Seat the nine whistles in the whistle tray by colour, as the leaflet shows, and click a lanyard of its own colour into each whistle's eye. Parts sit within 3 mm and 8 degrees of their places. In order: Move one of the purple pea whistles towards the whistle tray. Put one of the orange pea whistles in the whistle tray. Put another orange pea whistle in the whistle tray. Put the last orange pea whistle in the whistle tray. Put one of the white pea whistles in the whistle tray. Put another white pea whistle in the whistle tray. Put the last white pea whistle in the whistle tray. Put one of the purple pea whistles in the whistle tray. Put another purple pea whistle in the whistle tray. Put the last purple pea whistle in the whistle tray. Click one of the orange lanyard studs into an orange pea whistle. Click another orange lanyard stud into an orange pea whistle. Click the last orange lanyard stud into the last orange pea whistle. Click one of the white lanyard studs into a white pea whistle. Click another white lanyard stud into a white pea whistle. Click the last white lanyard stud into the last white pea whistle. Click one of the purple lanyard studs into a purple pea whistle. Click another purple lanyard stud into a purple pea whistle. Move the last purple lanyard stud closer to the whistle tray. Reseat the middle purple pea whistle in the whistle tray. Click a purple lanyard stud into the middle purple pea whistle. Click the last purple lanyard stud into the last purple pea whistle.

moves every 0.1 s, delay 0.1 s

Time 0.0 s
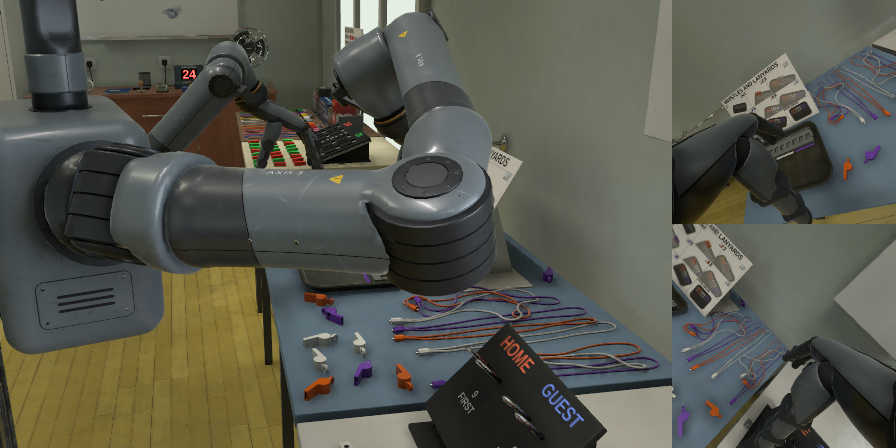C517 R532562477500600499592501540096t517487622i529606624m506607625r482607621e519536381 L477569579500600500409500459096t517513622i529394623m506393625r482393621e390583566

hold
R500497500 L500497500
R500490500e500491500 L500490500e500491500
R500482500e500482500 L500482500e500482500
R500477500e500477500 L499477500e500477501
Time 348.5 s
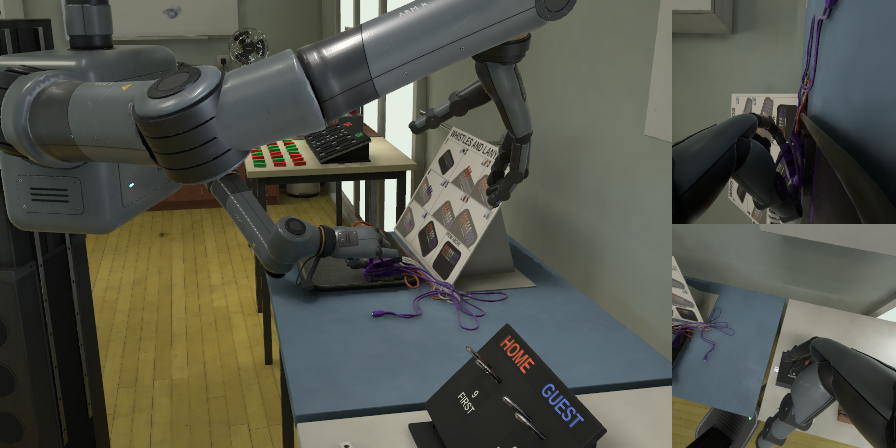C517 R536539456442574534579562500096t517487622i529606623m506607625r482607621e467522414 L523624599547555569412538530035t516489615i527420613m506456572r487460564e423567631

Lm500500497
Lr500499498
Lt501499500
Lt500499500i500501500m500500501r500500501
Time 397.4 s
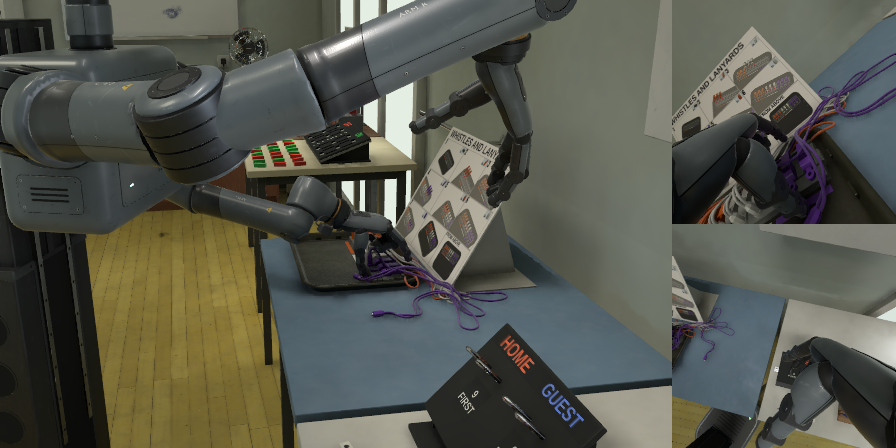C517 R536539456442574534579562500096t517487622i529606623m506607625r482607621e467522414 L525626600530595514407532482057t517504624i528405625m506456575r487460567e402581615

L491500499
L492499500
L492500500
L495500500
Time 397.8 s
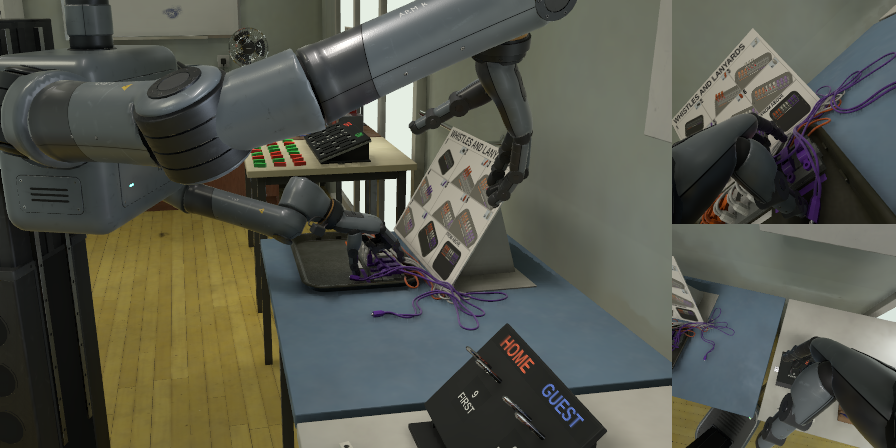C517 R536539456442574534579562500096t517487622i529606623m506607625r482607621e467522414 L522626599530595514407532482057t517504624i528405625m506456575r487460567e398580614

hold
L500500500
hold
hold
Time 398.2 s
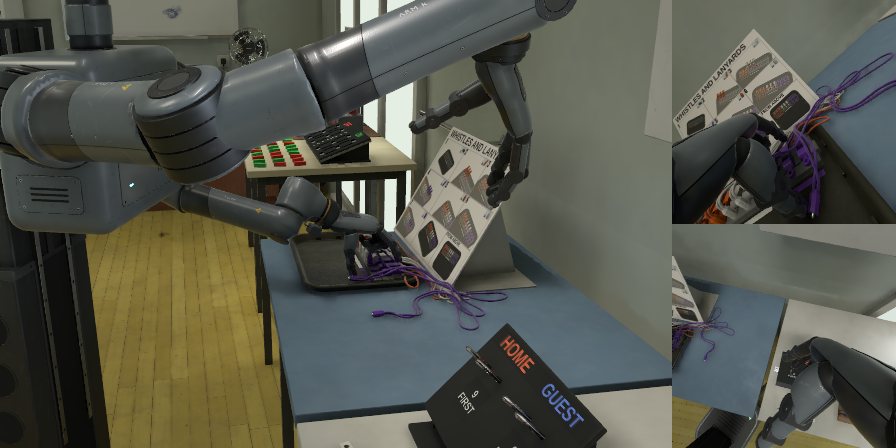C517 R536539456442574534579562500096t517487622i529606623m506607625r482607621e467522414 L520626599530595514407532482057t517504624i528405625m506456575r487460567e397580614

hold
L500495500
L500490500
L499485500
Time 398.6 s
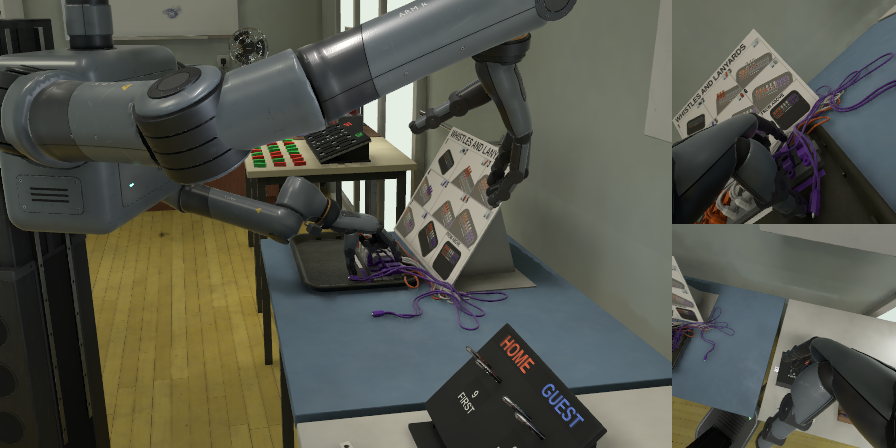C517 R536539456442574534579562500096t517487622i529606623m506607625r482607621e467522414 L520626599529595514407532482057t517504624i528405625m506456575r487460567e397579614

L499481500e502492510
L500485500
L500490500
hold
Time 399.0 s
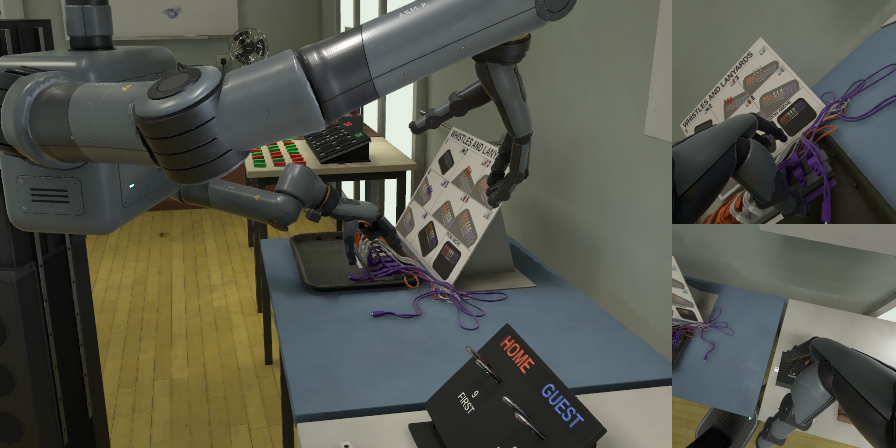C517 R536539456442574534579562500096t517487622i529606623m506607625r482607621e467522414 L520618599530595514407532482057t517504624i528405625m506456575r487460567e398577617

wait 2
Li500499500
Lt500502500i500497500
Lt500505499i501493499
Lt500508499i501492499
Lt501507499i501493499
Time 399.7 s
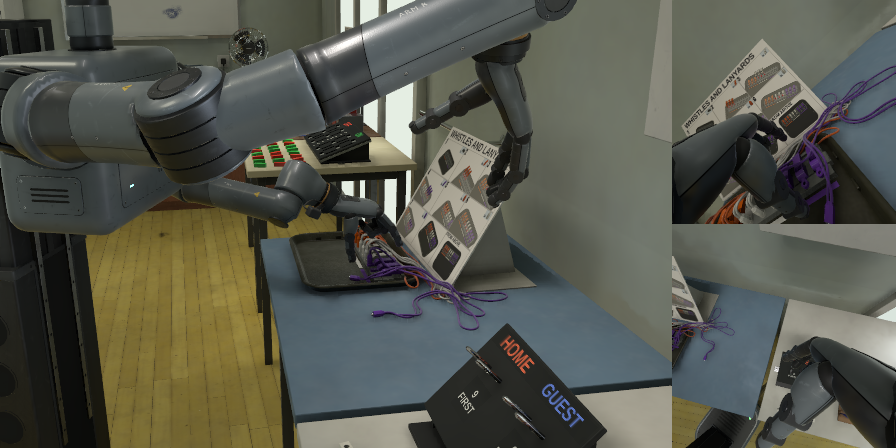C517 R537539456442574534579562500096t517487622i529606623m506607625r482607621e467522414 L520617599530595514407532482061t517506623i528401625m506456575r487460567e398576618

Lt500505499
hold
hold
hold
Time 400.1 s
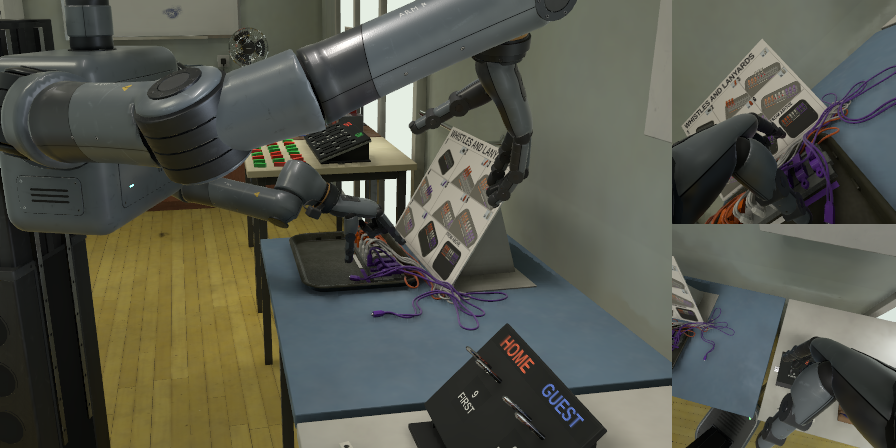C517 R536539456442574534579562500096t517487622i529606623m506607625r482607621e467522414 L520617599530595514407532482070t517513622i529396624m506456575r487460567e398576618

Le499506493
L501499500e495516480
Le493522470
Le494523465
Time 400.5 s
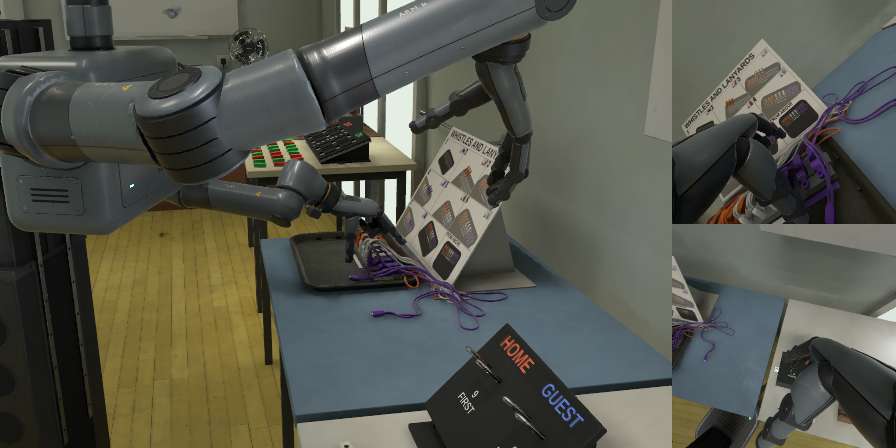C517 R537539456442574534579562500096t517487622i529606623m506607625r482607621e467522414 L520617599530595514407532482070t517513622i529396624m506456575r487460567e397580614

Le495521464
L500499500e497519463
Le499518462
Le501517461
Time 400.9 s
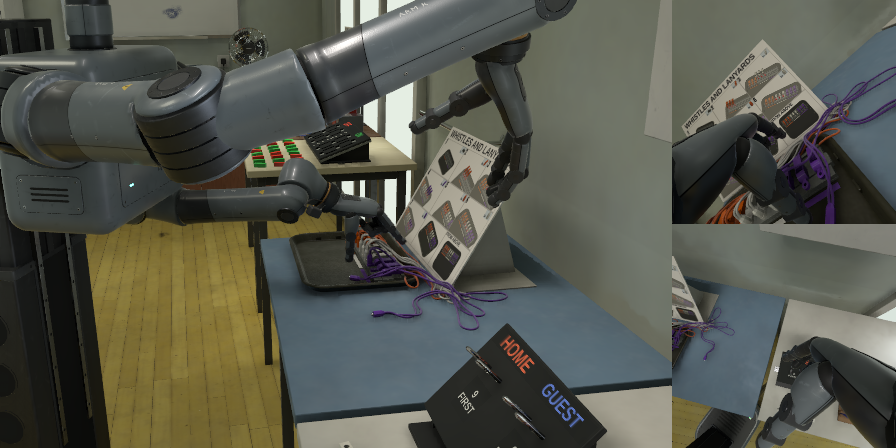C517 R536539456442574534579562500096t517487622i529606623m506607625r482607621e467522414 L520617599529595513407531482070t517513622i529396624m506456575r487460567e395589598

Le503514461
L500499500500501500500t500495502i499505501e502507476
L498499500500504500500t500489502i499511501e498498503
L496500499500511502500t500489501i499510500e493489528
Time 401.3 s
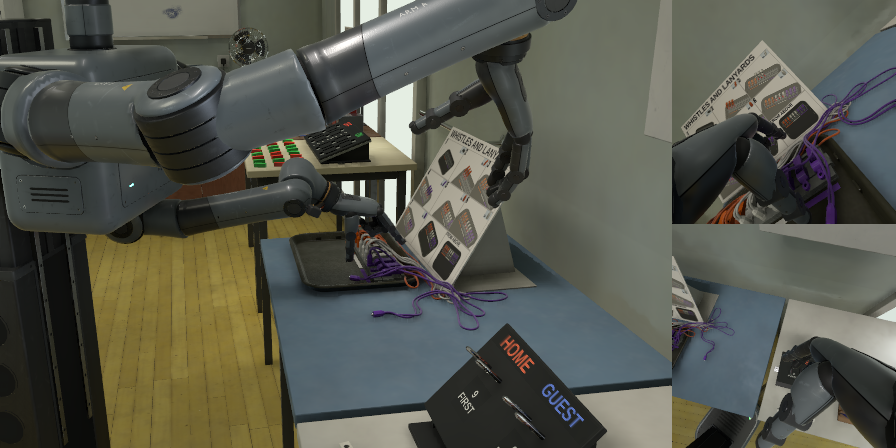C517 R537539456442574534579562500096t517487622i529606623m506607625r482607621e467522414 L520617599530595513407531483066t517511623i528400625m506456575r487460567e395594584

L494499498499518503500t500489500i499508499e492480545
L492498497499523503500t500491496i499507494e493470556
L492499497499526504500t500489489i499511487
L493499497499527505500t500488485i499512485
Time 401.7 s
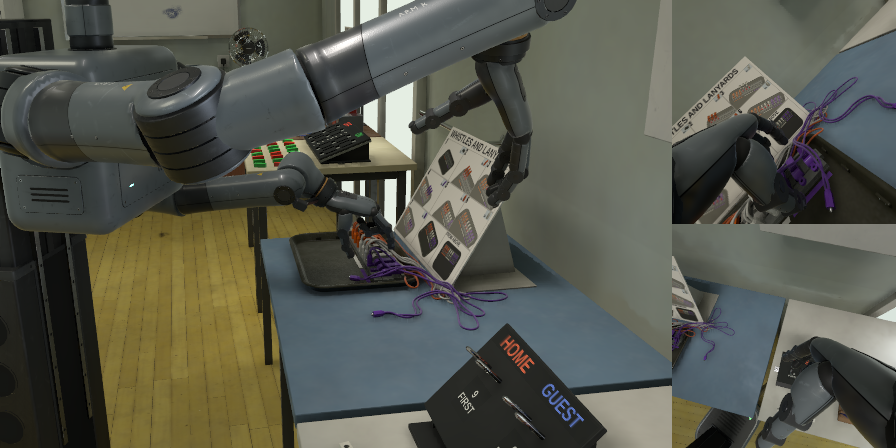C517 R536539456442574534579562500096t517487622i529606623m506607625r482607621e467522414 L517617598528596506404528506048t517498623i527411624m506456575r487460567e392586601

L493499497499527505500t500489487i499510488e512449558
L493500497499528505500t500489493i499510495e517450549
L494501497500528505500t500489498i499510499e523454540
L494502498501527505500t500489499i499505500e528459532
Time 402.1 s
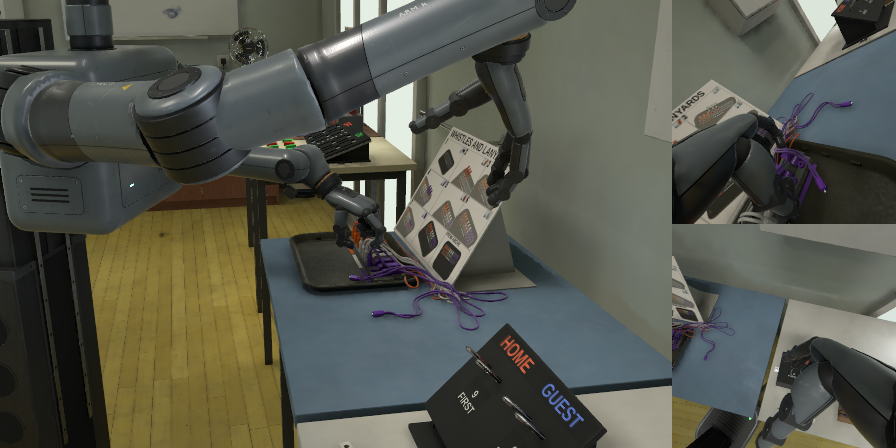C517 R536539456442574534579562500096t517487622i529606623m506607625r482607621e467522414 L514617597522597495413522544026t517483608i527425609m506456575r487460567e396566625

L495503498501527505500i499505500e529472522
L496503498501528505500t500501500i500504500e529487513
L497503499502528504500t500502500
L497505499502528504500t500501500
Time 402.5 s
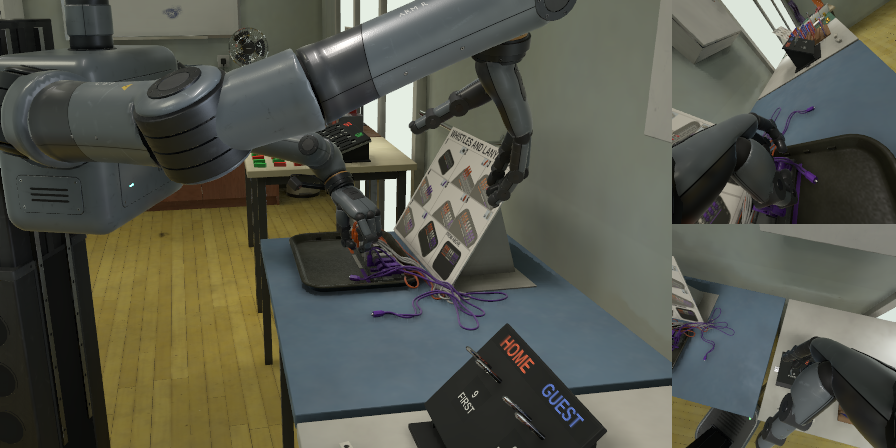C517 R536539456442574534579562500096t517487622i529606623m506607625r482607621e467522414 L512618595512599490436515576012t517473608i526433609m506456575r487460567e408554635

L498506499503528504500t500497500
L499506499503528503500t500498499i500502499m500500499
L499507499503527503500t500498500i500499500m500500499
L499507499504525502500i500499500m500501500
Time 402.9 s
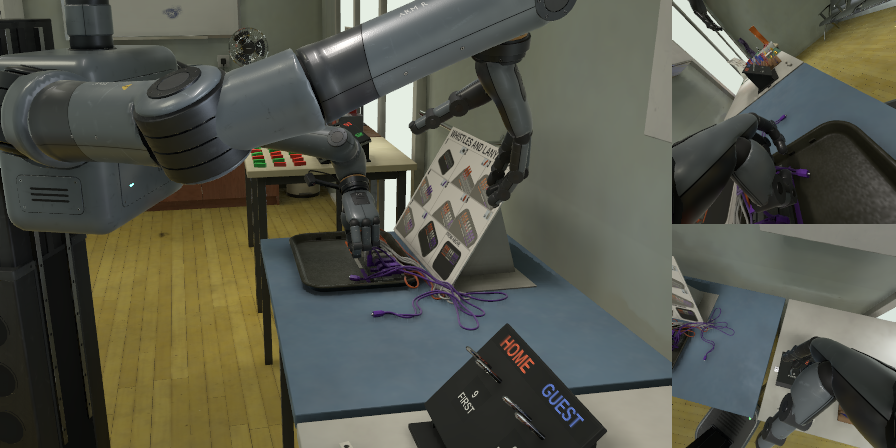C517 R537539456442574534579562500096t517487622i529606623m506607625r482607621e467522414 L511621594502600492478508597011t517473607i526436609m506456575r487460567e421554637

L498507499504524502500m500500501
L498506500503518502500
L499504500502510501500
L500502500501505500500
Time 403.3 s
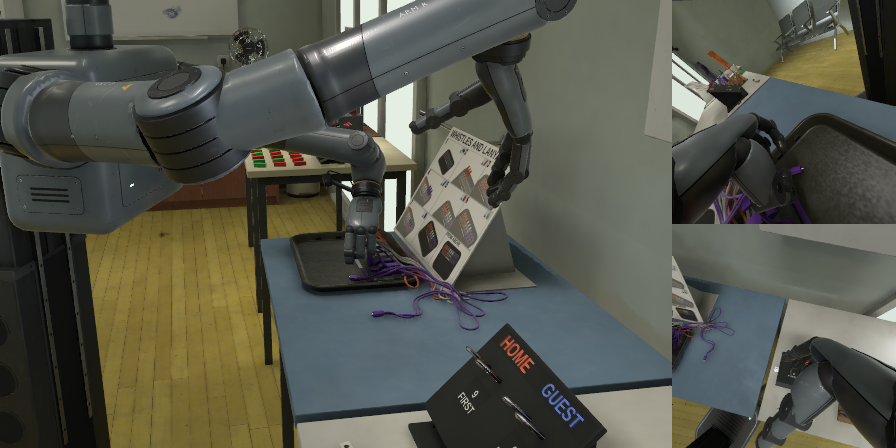C517 R537539456442574534579562500096t517487622i529606623m506607625r482607621e467522414 L510623594498600496507504600011t517472608i526435609m506456575r487460567e433555636

hold
hold
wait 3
L500503499
L500507498
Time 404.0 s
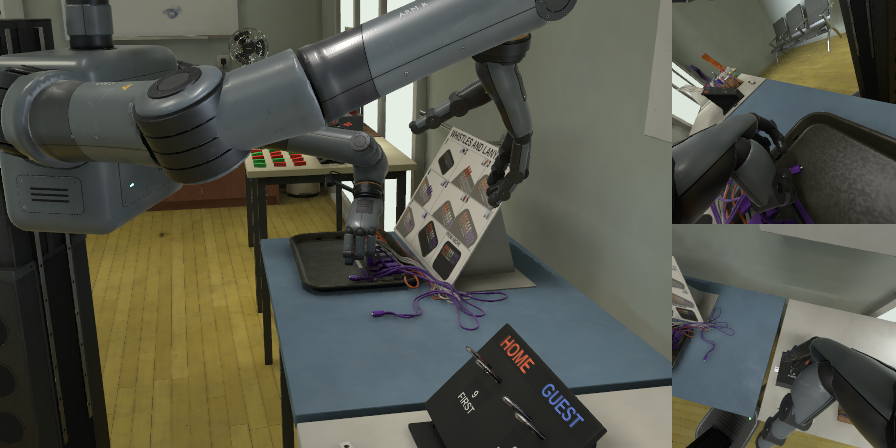C517 R537539456442574534579562500096t517487622i529606623m506607625r482607621e467522414 L510624594498600497511503599011t517472608i526435609m506456575r487460567e434556636

L501513498500499500500
L501518497
L501517498
L500514499
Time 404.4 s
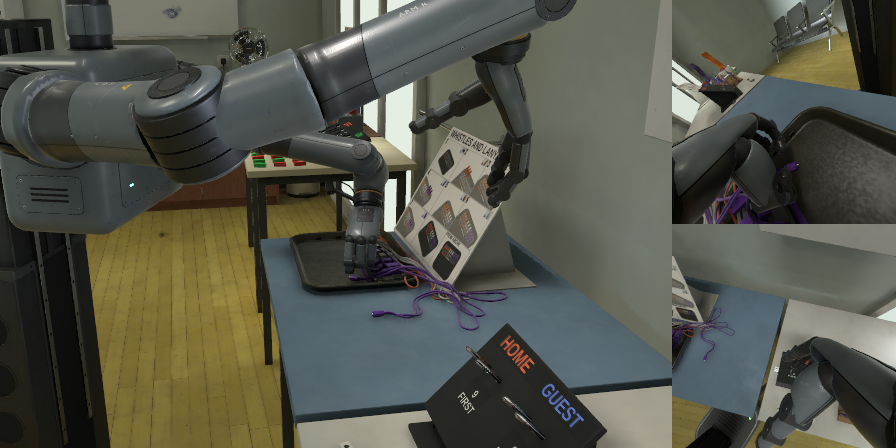C517 R536539456442574534579562500096t517487622i529606623m506607625r482607621e467522414 L510629593498600497510503599011t517472608i526435609m506456575r487460567e435559635

L500509500
L500505500
L500503500
hold
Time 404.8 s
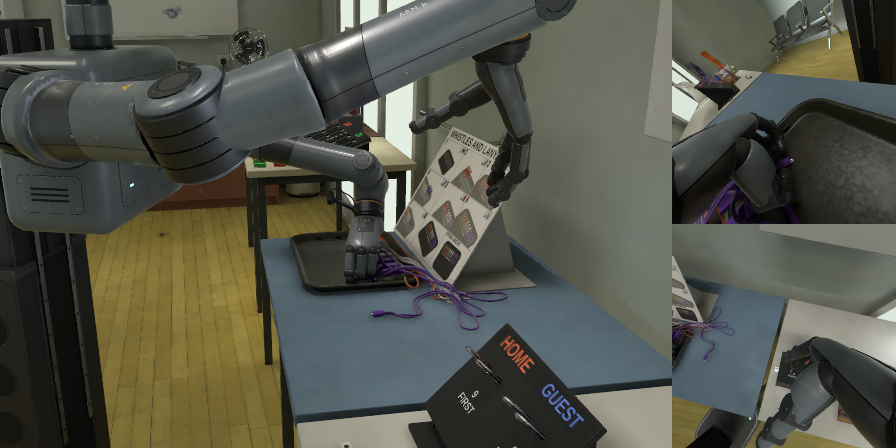C517 R537539456442574534579562500096t517487622i529606623m506607625r482607621e467522414 L511634593498600497510503599011t517472608i526435609m506456575r487460567e435561633

hold
L500501500
L500502500
hold
L500502500
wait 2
L499501500t500496501i500505500
L499500500
Li500505500
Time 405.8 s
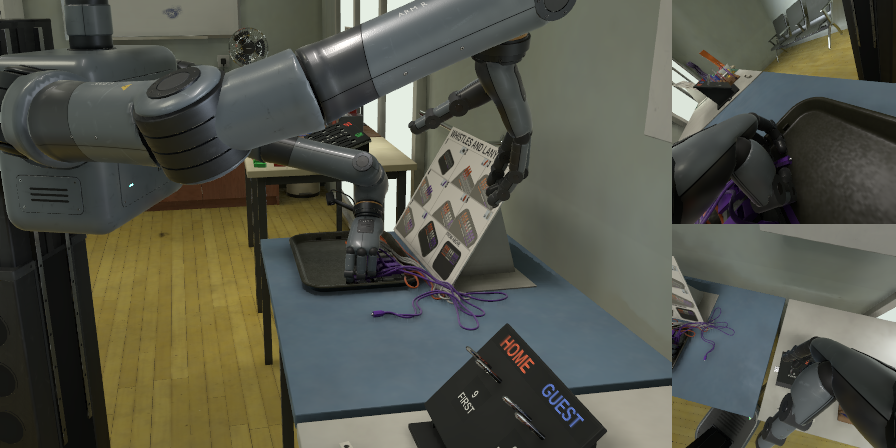C517 R536539456442574534579562500096t517487622i529606623m506607625r482607621e467522414 L511634593498600498510502599010t517472607i526435609m506456575r487460567e435561633

Li500505500
L500501499t500498500i500505500
Li500505500
Lt500497500i500505500
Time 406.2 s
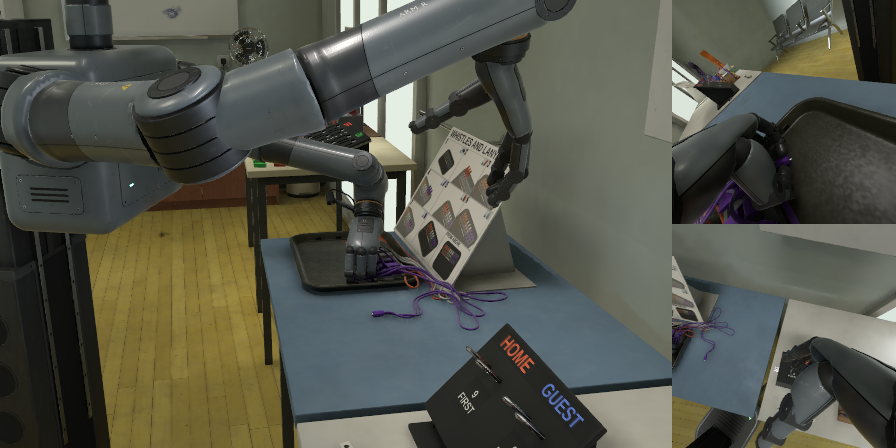C517 R536539456442574534579562500096t517487622i529606623m506607625r482607621e467522414 L511634593498600498510503599003t517469608i525442609m506456575r487460567e435561633

Lt500499500i500501500
Lt500499499i500502498m500500499
L499500500500499500500t500497498i500503497m500501497r500500497
L498498500500498500500
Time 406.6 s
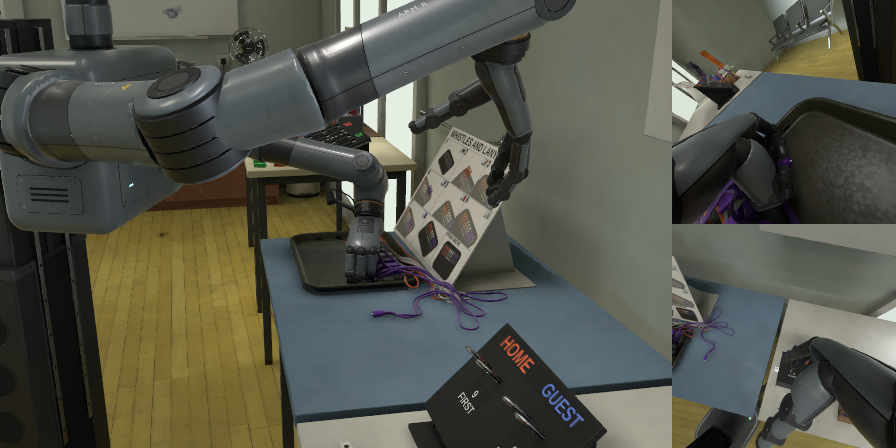C517 R536539456442574534579562500096t517487622i529606623m506607625r482607621e467522414 L511634593498600498510503599002t517468608i525444610m506456575r487460567e435561633

L495498500500495500500t501496499i500504499m500500497r500500497e492493504
L492498500500492500500m500500497r500500497
L489499501500490500500m500500497r500500497
L488499501500488499500m500500497
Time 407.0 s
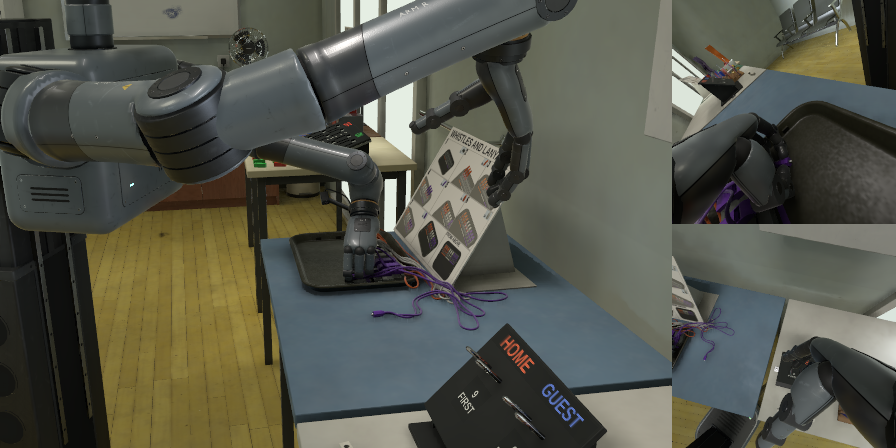C517 R537539456442574534579562500096t517487622i529606623m506607625r482607621e467522414 L509634593498600498503502600000t517468607i525445609m506456572r487460563e432559635

L489500501500488499500m500500497r500500497
L490501501499490500500
L493502501499494500500m500500497r500499498
L496502501500496500500
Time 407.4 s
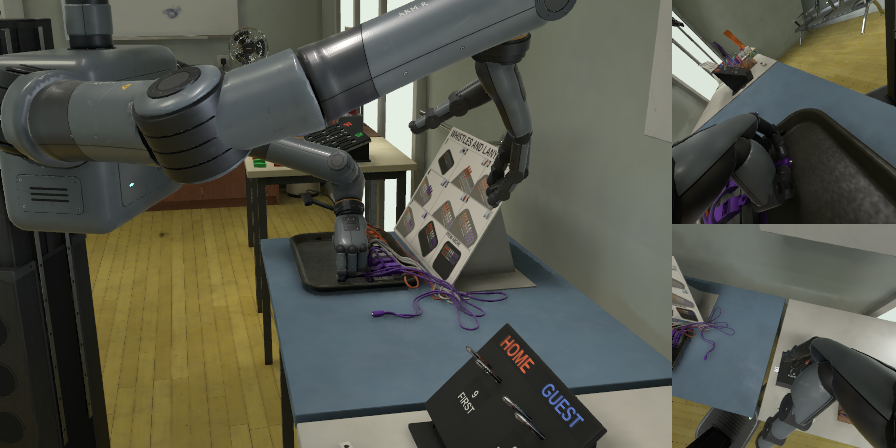C517 R536539456442574534579562500096t517487622i529606623m506607625r482607621e467522414 L504634594499600497486503599000t517468607i525445609m506457568r487460560e423556636

hold
Lm500499499r500499499
hold
hold
Lt500498499i500502499
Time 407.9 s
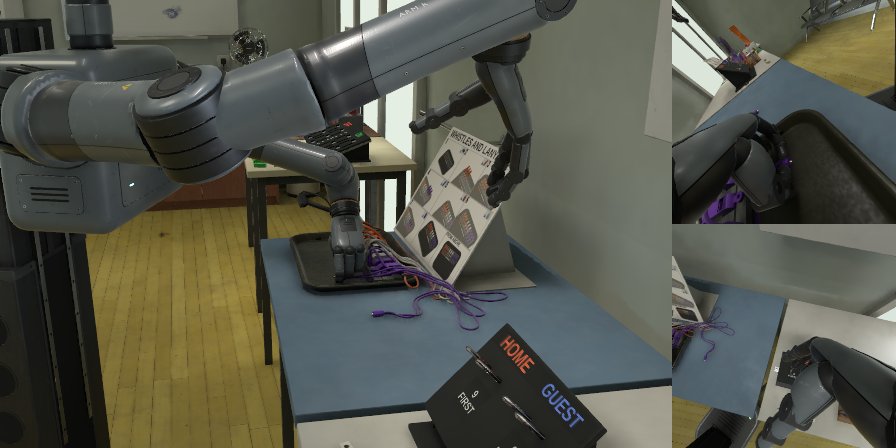C517 R537539456442574534579562500096t517487622i529606623m506607625r482607621e467522414 L503634594499600497482503598001t517468607i525445609m506456565r487458558e421556636

Lt500499500i500501500m500501500
Lt500501500i500499500r500501501
Lt500502500i500498500
L500499500501501503500t500503500i500497500
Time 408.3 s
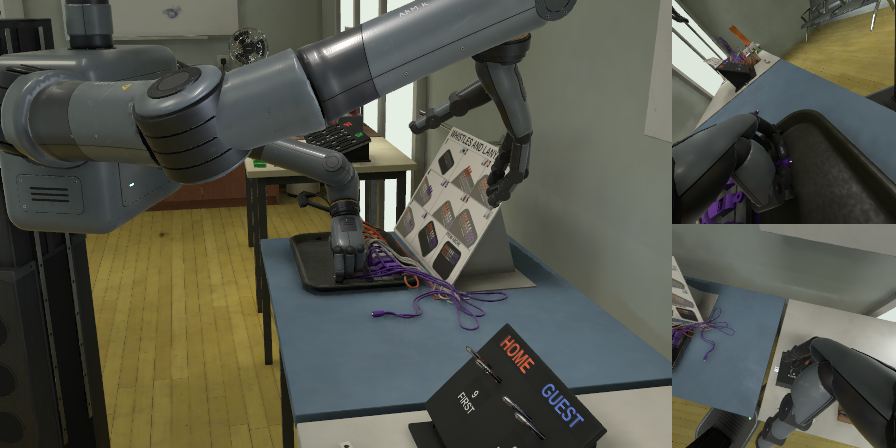C517 R536539456442574534579562500096t517487622i529606623m506607625r482607621e467522414 L503634594499600497483503598001t517468608i525445609m506456565r487458558e421556636

L500498500501502506500t500503500i500497500
L501497500502504510500t500506501i501491500m500500503r500500502
L502497500503505515500t501503500m500500506r500500505
L502498500503506517500t500501500m500500506r500501506
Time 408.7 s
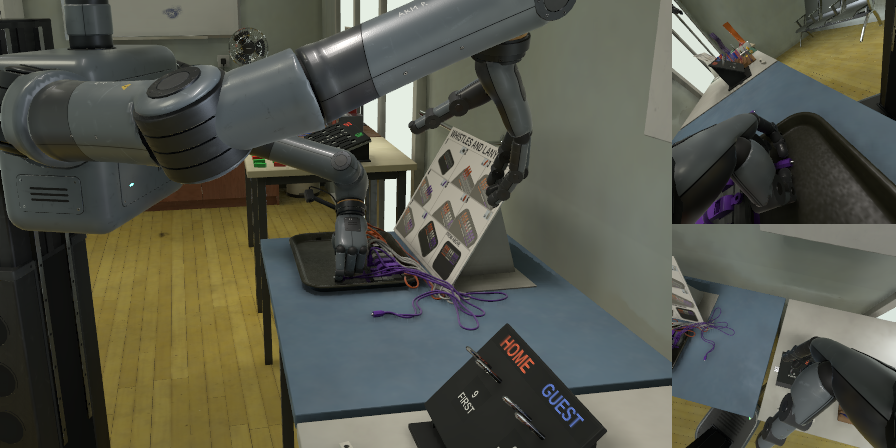C517 R536539456442574534579562500096t517487622i529606623m506607625r482607621e467522414 L503633594487599500487499599009t517473608i525438609m506457567r487459560e426556636

L502499501503506517500i500498500m500500506r500500505
L502499501504506517500t500499500r500500503
L501499500503506515500m500499503r500500502
L501499500502505511500
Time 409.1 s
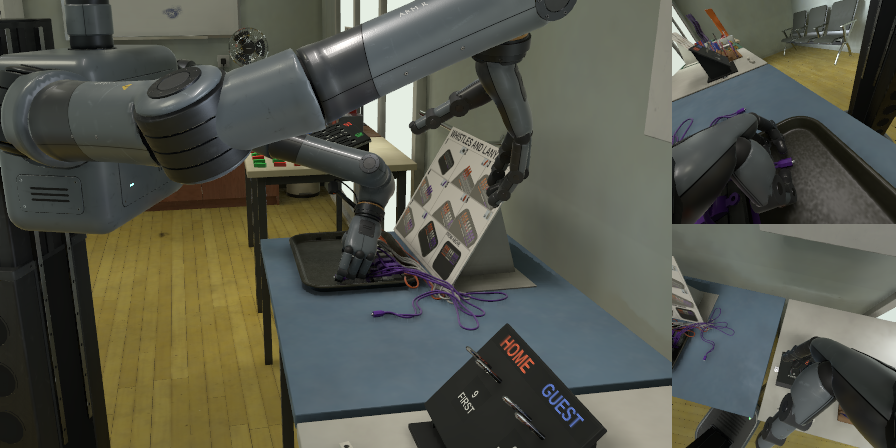C517 R537539456442574534579562500096t517487622i529606623m506607625r482607621e467522414 L502633594465594505496493600011t517473608i526435609m506457573r487460565e440558634

L501500500502503508500
L500500500
hold
hold
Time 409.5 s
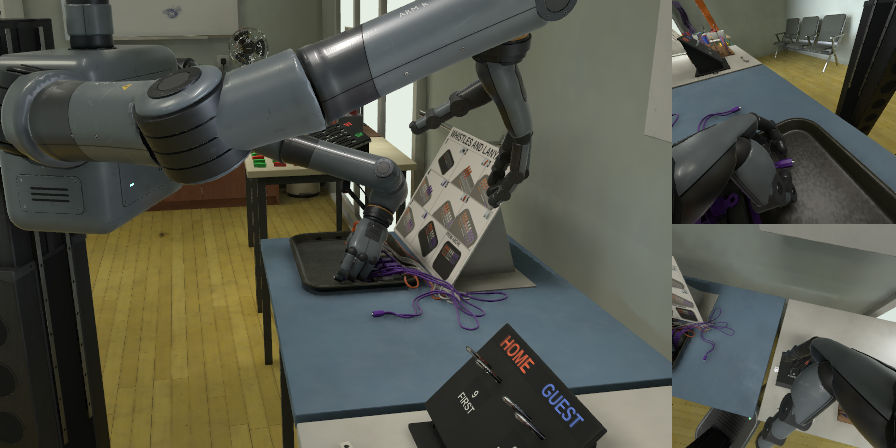C517 R537539456442574534579562500096t517487622i529606623m506607625r482607621e467522414 L502632594454588509502490600011t517473608i526435609m506456575r487460566e447560631

hold
hold
L500501499
L500502499500499500500
L500503499
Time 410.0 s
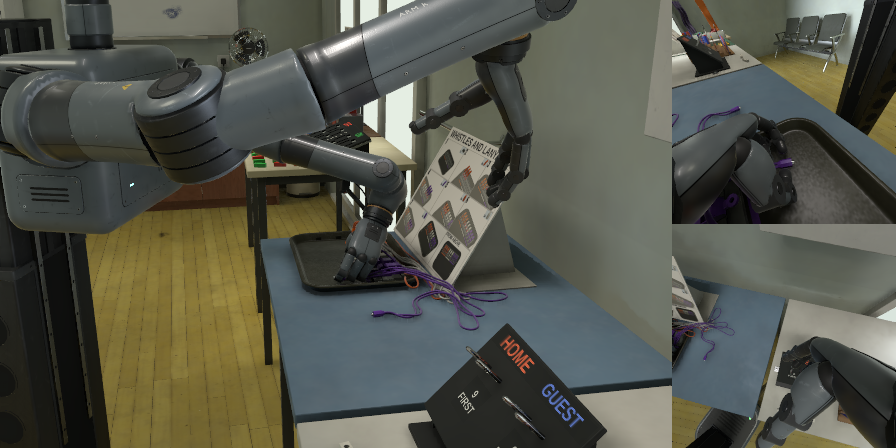C517 R537539456442574534579562500096t517487622i529606623m506607625r482607621e467522414 L502633594454588509501490600011t517473608i526435609m506456575r487460566e447560631

L500504499500498500500
L500504499
L500503500500499500500
hold
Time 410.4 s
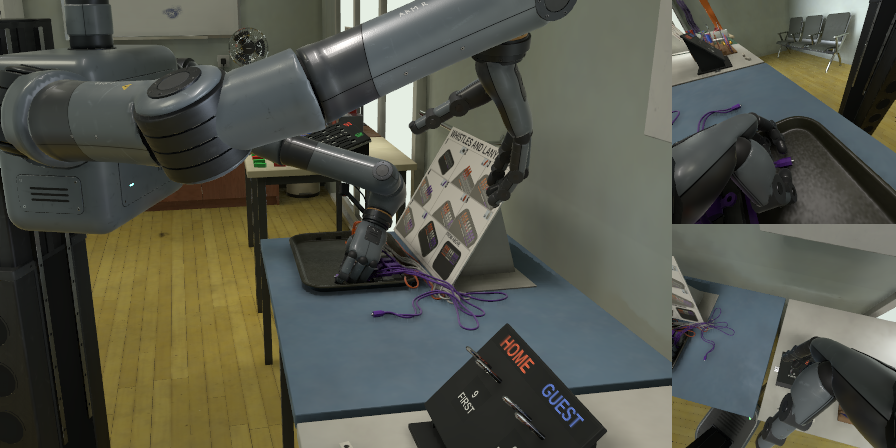C517 R536539456442574534579562500096t517487622i529606623m506607625r482607621e467522414 L502634594454588508499490600011t517473608i526435609m506456575r487460566e446561631

hold
L500502500r500499501
L500503500
hold
Lr500500502
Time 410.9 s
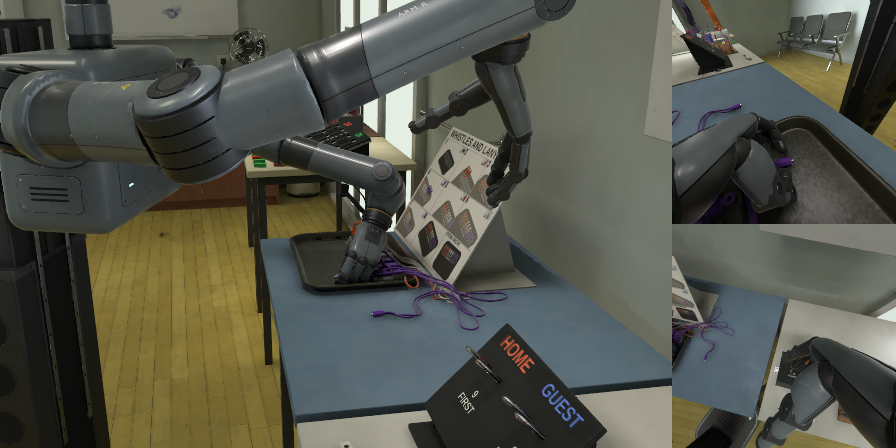C517 R536539456442574534579562500096t517487622i529606623m506607625r482607621e467522414 L502634594454589508499490600011t518473608i526435609m506456575r487460566e446561631

hold
hold
L500501500t500496500i500505500r500500501
L500500500
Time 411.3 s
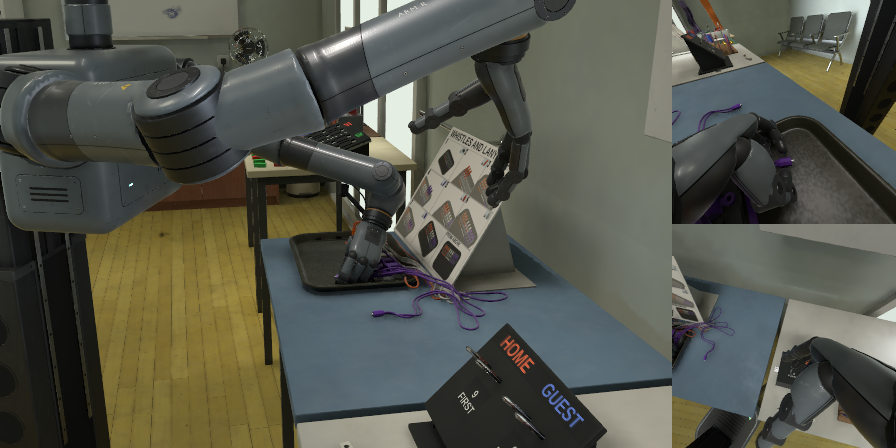C517 R536539456442574534579562500096t517487622i529606623m506607625r482607621e467522414 L502634594454589508499490600011t518473607i526435609m506456575r487460566e446561631

Li500505500
Lt500498500i500505500
Li500505500
Lt500498500i500505500
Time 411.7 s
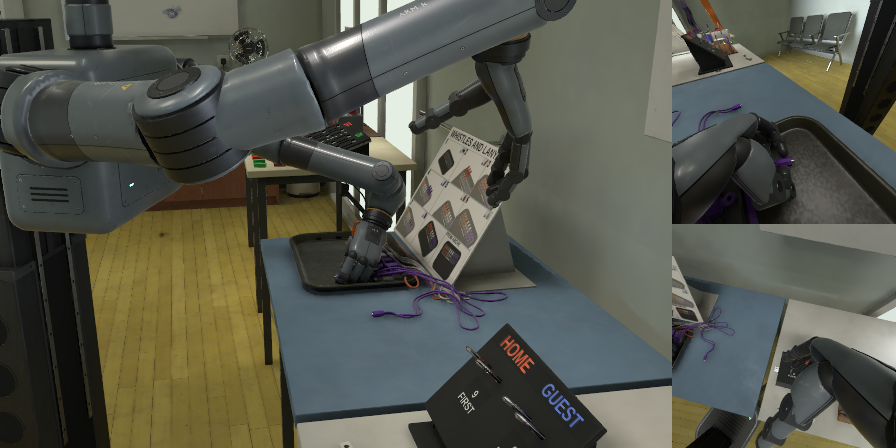C517 R536539456442574534579562500096t517487622i529606623m506607625r482607621e467522414 L502634594454589508499490600004t518469608i525440609m506456575r487460566e446561631

Lt500497500i500505500
Lt500501500i500501500
Lt500498499i500503498m500500499r500500499
L500499500t500495498i499505497m500500497r500500497
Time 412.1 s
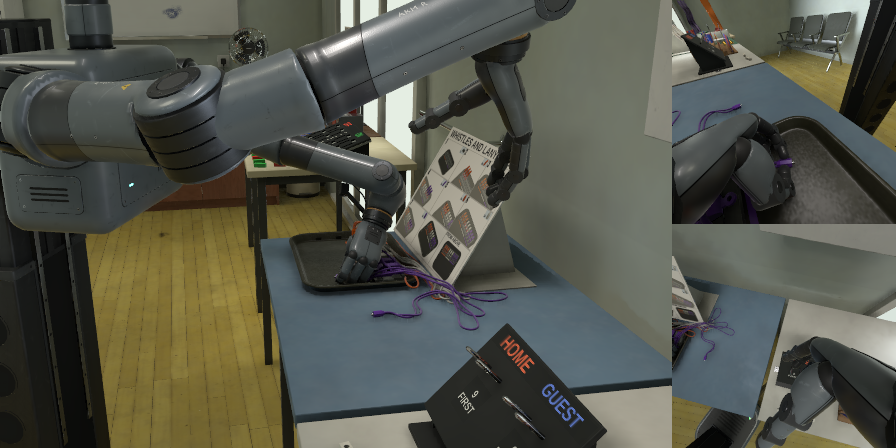C517 R536539456442574534579562500096t517487622i529606623m506607625r482607621e467522414 L503634594454588508499490600001t518468608i525445610m506456575r487460566e446561631

L500494500
L500486500m500500497r500500497
L500474500m500500497r500500497
L500460500500499498500m500500497r500500497
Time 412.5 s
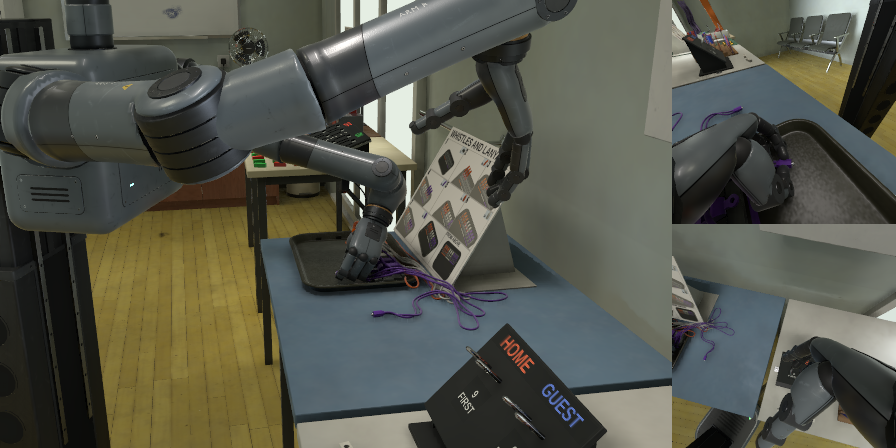C517 R537539456442574534579562500096t517487622i529606623m506607625r482607621e467522414 L503631594454588508499490600000t517467608i525446609m506456572r487460564e446560632

L502446499498496490500m500500497r500500497
L507442498496494481500
L520451498496491474500m500500497r500499498
L533465499497488469500
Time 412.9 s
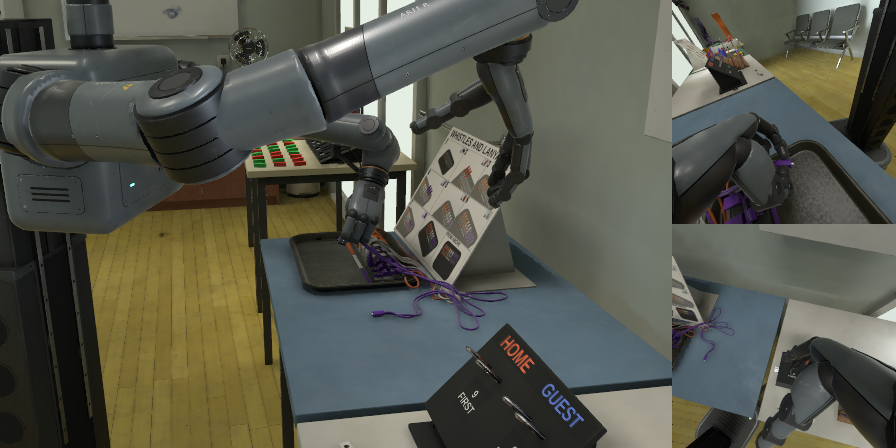C517 R537539456442574534579562500096t517487622i529606623m506607625r482607621e467522414 L505610593468595504492493599000t516467608i525446609m506456568r487460560e438547638

L542480500498487467500e473504502
L546493501500486466500m500500498r500499499
L546501501501484466500
L541506502503484467500
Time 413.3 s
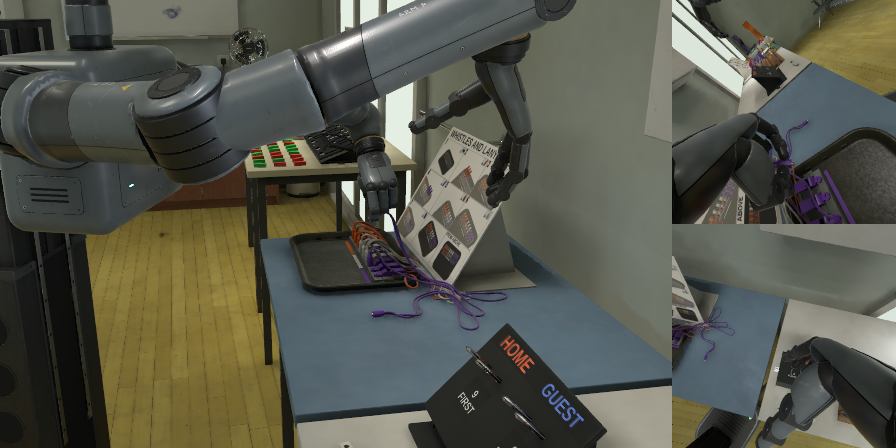C517 R537539456442574534579562500096t517487622i529606623m506607625r482607621e467522414 L523600593516599501473503596000t516467608i525446609m506456566r487459559e427547639

L531512503504485470500
L516517502504487473500
L494519501505488476500
L474520502506487477500
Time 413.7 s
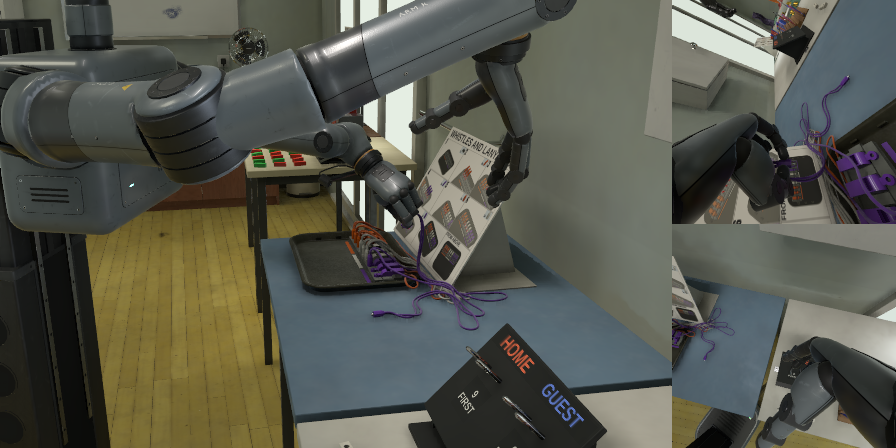C517 R537539456442574534579562500096t517487622i529606623m506607625r482607621e467522414 L538604595554583514456514589000t516467608i525446609m506456565r487458558e418558635

L463523504507485476500e426554435
L463528506508485476500e433544423
L474531506507488481500
L486531506505492487500
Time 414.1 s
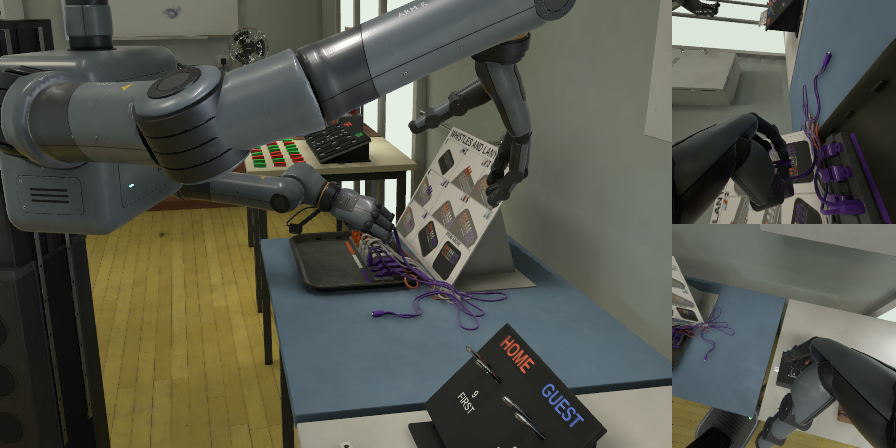C517 R536539456442574534579562500096t517487622i529606623m506607625r482607621e467522414 L525613598573559534445522580000t516467608i525446609m506456565r487458558e391578611

L495524505503495494500
L498513503
L499504501
L499501500500500500500
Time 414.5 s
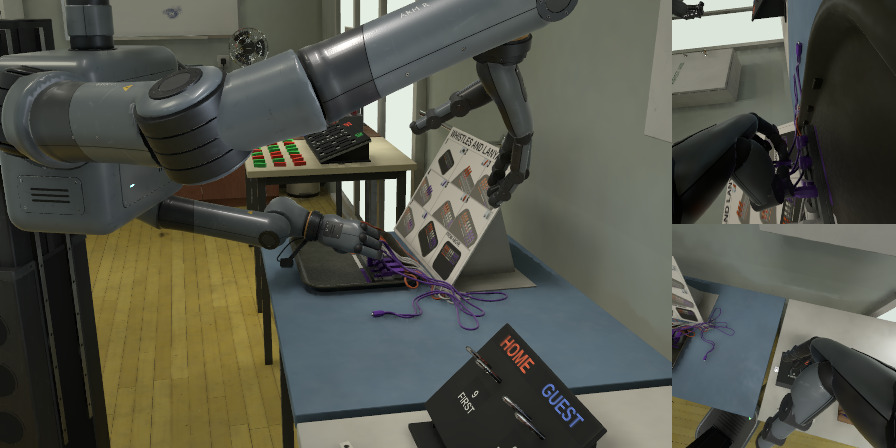C517 R537539456442574534579562500096t517487622i529606623m506607625r482607621e467522414 L522622600576548543441525577000t516467608i525446609m506456565r487458558e385584597

hold
Lt502497499i500503499m500500501
Lt501497499i500502499m500500502r500500501
Lm500500503r500500502
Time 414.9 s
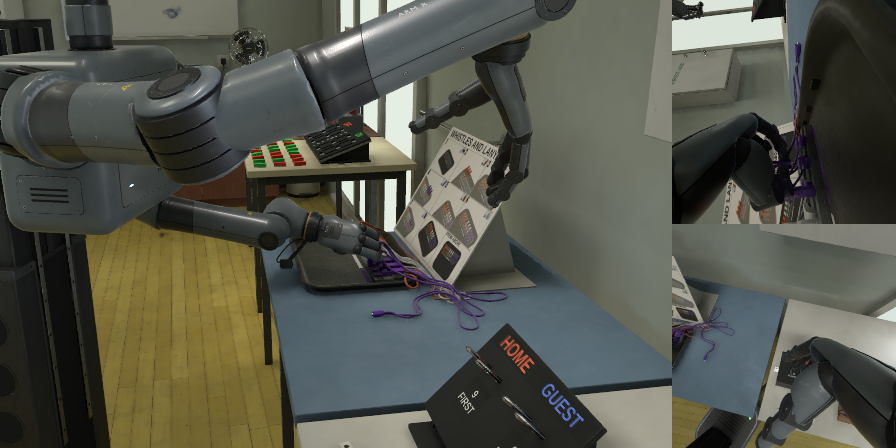C517 R536539456442574534579562500096t517487622i529606623m506607625r482607621e467522414 L521623600576548543441525577000t516467608i525446609m506456565r487458558e385584597

hold
Lr500500502
hold
L500502500
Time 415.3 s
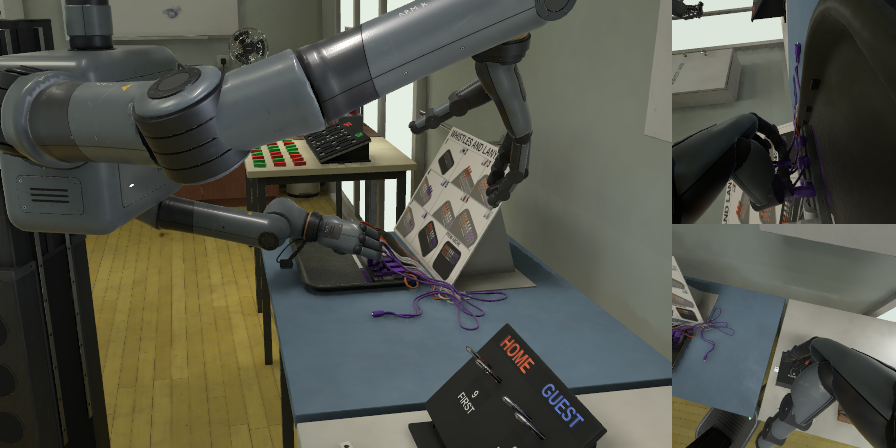C517 R536539456442574534579562500096t517487622i529606623m506607625r482607621e467522414 L521623600576548543441525577000t517467608i525446609m506456568r487458560e385584597

L499504500498499500500
L499505500496497500500
L499506500496497499500
L500505500498498499500
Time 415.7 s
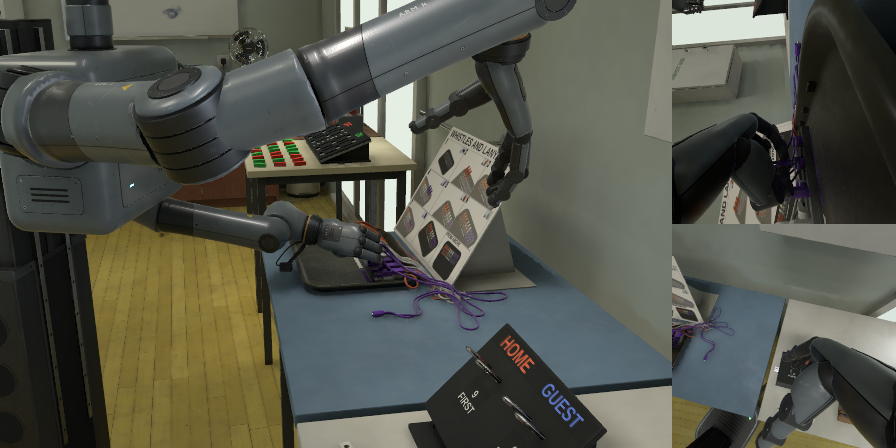C517 R536539456442574534579562500096t517487622i529606623m506607625r482607621e467522414 L521625600575550543439528575000t517467608i525446609m506456568r487458561e385585595

L500504500
L500504500
L500504500
L500504500
